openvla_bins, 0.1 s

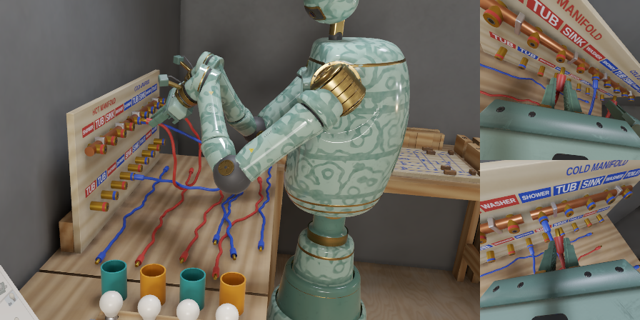R -225 -174 1516, -65 48 59, 34 -51 79, 15. L -244 -114 1353, -75 45 49, 8 -67 74, 15. Base. Camera 1460, 6 -95 -32

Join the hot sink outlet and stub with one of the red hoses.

128 128 128 128 128 128 0 128 128 128 128 128 128 1 128 137 128
